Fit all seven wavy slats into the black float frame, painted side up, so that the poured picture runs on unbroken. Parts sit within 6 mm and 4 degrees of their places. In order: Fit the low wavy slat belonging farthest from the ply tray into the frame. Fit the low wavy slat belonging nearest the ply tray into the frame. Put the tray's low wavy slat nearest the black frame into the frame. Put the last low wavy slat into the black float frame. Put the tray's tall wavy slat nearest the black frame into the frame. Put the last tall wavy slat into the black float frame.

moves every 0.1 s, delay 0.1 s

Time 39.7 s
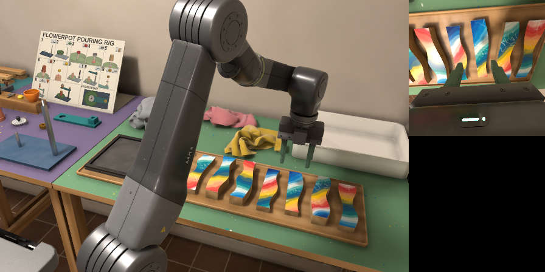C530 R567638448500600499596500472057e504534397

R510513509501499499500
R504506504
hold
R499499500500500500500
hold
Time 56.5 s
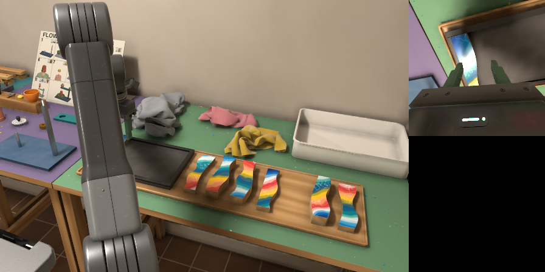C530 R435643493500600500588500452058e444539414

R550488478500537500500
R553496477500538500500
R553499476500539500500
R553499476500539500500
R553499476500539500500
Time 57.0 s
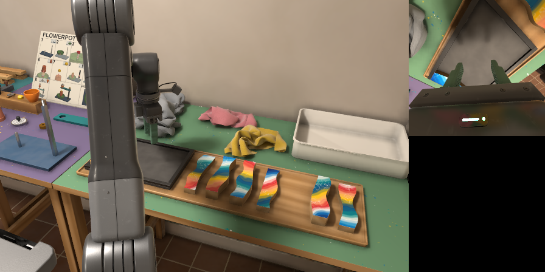C530 R466639481500600500528500404058e460530403

R554499476500539499500
R554499476500539499500
R553499476500539500500
R553500477500539500500
R553499477500539499500
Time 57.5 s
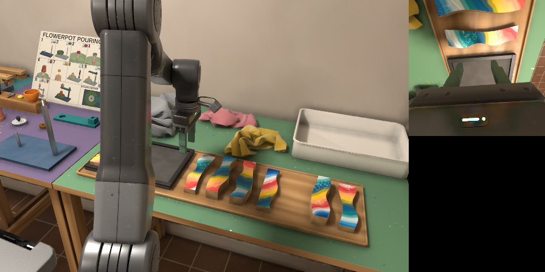C530 R492639470499600501462500408058e469527398

R553500476499539499500
R553501476499539500500
R553503477500539500500
R553505477500539499500
R552506477499539499500
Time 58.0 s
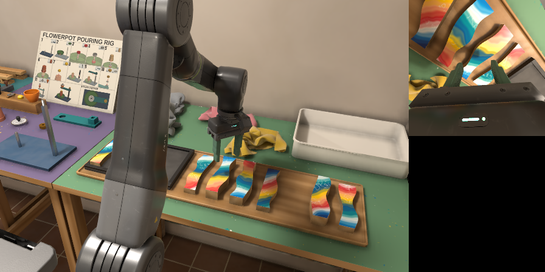C530 R524641456499600500406499465058e483526394

R551506478499539499500
R548505479500536499500
R542505481500531499500
R531503486500523499500
R519502491500514499500
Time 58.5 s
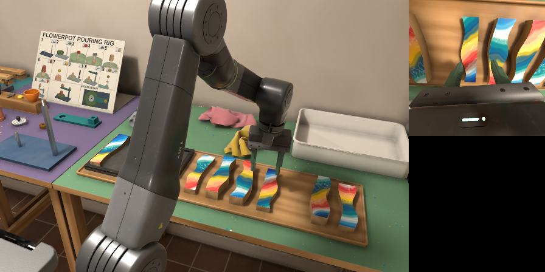C530 R547643447500600500403500523058e493529395

R509501496500507499500
hold
R499499499
hold
hold
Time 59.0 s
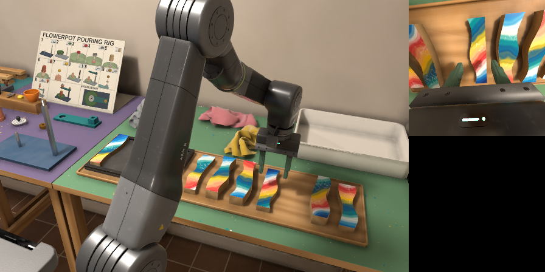C530 R551644445500600500405500532058e496530395

hold
R499499500
hold
R498499500
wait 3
R500505499
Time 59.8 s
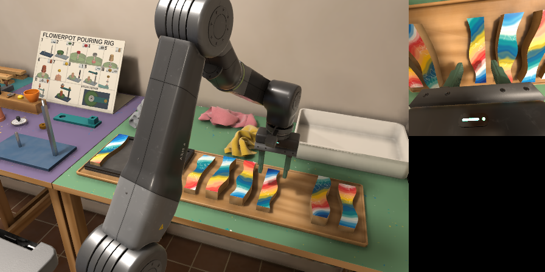C530 R550644446500600500405500532058e496530395

R500512500
R499518500
R499520499
R499520499
R499519499
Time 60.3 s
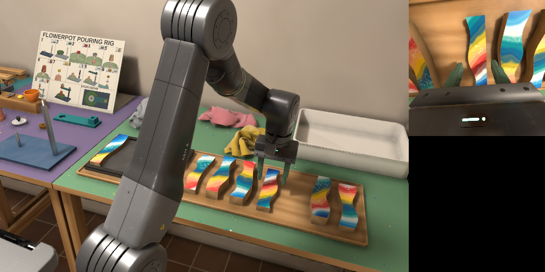C530 R550651446500600500405500532058e498532398

R499515499
R499509500
R499504499
hold
hold
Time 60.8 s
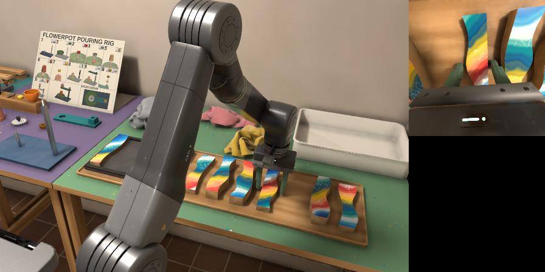C530 R550658446500600500405500532058e500535402

R500499500500500500460
R499499500500500500460
R499499499500500500460
hold
R500499499500500500460
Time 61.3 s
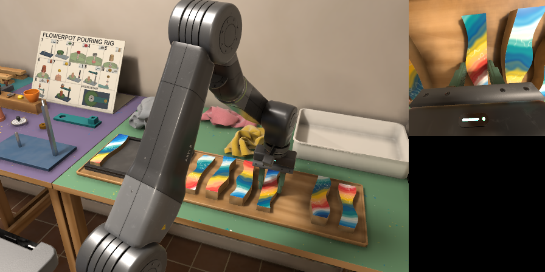C530 R550658446500600500405500532043e501535402

R499499500500500500490
R499499500500500500490
R499499499500500500490
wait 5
R500492500
R499484500
R497475500500497500500
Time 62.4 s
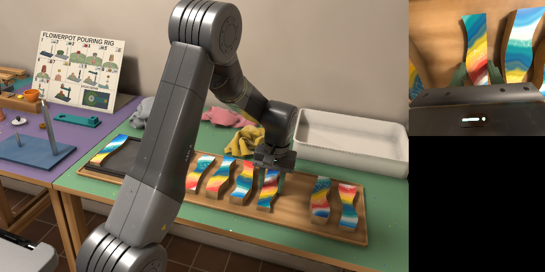C530 R551657446500600500405500532043e500534401

R494470502500493500500
R487473504500485500500
R480480506500476500500
R474490509499469500500
R471496510499465500500
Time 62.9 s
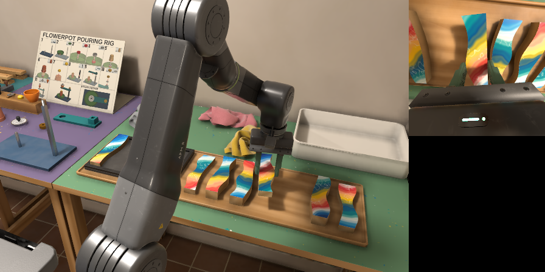C530 R544644448501600500400501504043e492529395

R470499511500463500500
R470499510500463500500
R469499510499463500500
R469499511499463500500
R469499511500463500500
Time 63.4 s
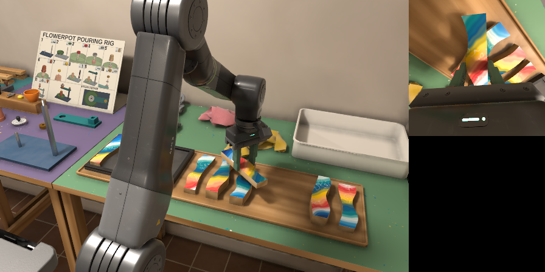C530 R528643454502600498421501438043e484527396

R470499510500462500500
R470499510500462500500
R470499511500463500500
R469499511500463500500
R469500511500462500500
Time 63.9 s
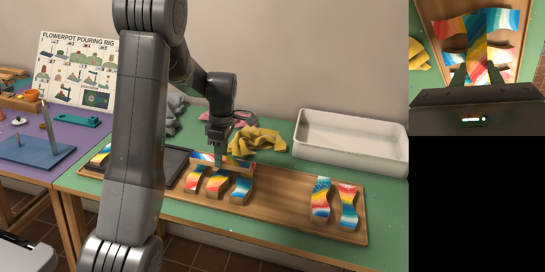C530 R511643460503600500481500402043e476526396

R470500511500462500500
R470501511500463500500
R470502511500463500500
R470503511500462500500
R470504511501462500500
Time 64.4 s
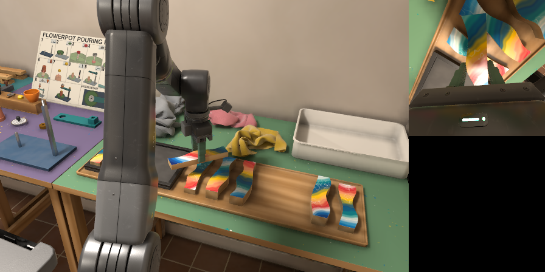C530 R496644466503600502544500410043e471527398

R470504510501463500500
R472504509501466500500
R476504509501470500500
R482503506500478500500
R489501503500486500500
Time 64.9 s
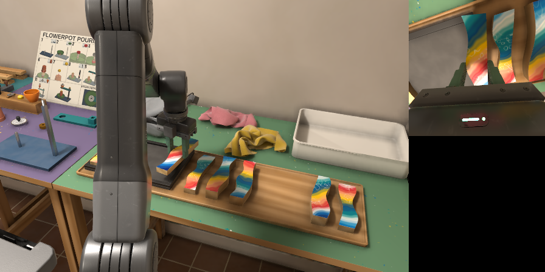C530 R481647472502600505590500456043e465528400

R495499501
R499499499501498500500
R500499499
R500499499500500500500
hold
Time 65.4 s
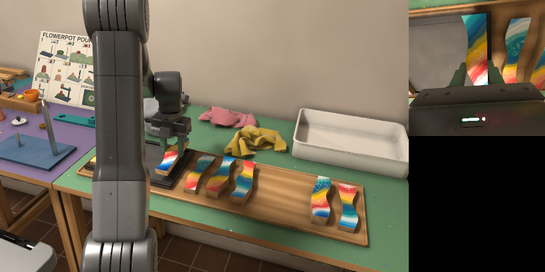C530 R478647473502600505595500469043e464528401

hold
R500501499
R500504499
R500505499
R500505498501500500500
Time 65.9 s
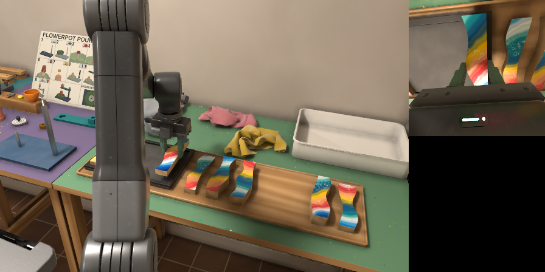C530 R478649473502600505595500468043e464529402

R500505498
R500505498
R500504499
R500504499
R501505499
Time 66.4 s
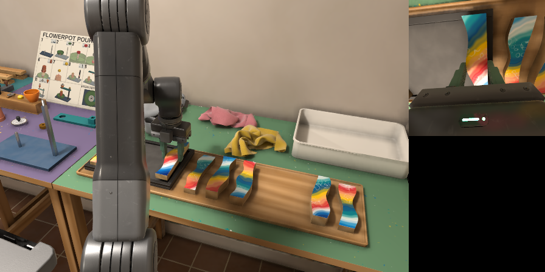C530 R477652473502600506595500468043e464529403

R500504498
R499501497
R499500496500500500500
R500501497498500501500
R501502498497500501500
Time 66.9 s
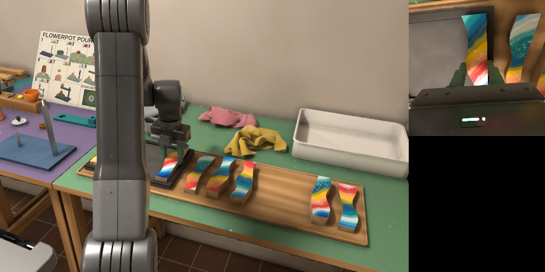C530 R477654472502600506595500468043e463530404

R502502499497500501500
R502502499
R502502500499500500500
hold
R501500499
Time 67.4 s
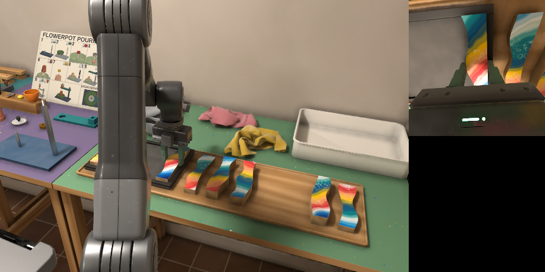C530 R478655472500600501595500468043e464532407

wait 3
R500500499500500500514
R500500499500500500511
hold
hold
R500499499
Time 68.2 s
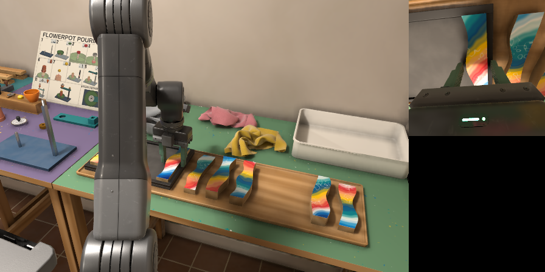C530 R478655472500600501595500468057e464532407

hold
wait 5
R501499498
hold
hold
hold
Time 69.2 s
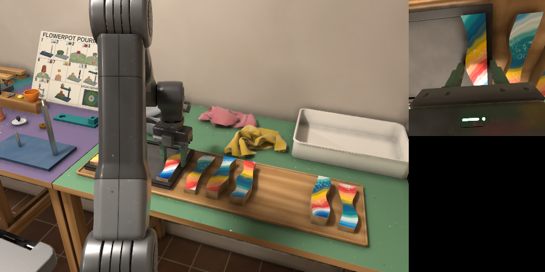C530 R478655472500600501595500468054e464532407

R501492499
R503483498500500500489
R509474495500501500500
R516470493500502500500
R524476490500503500500
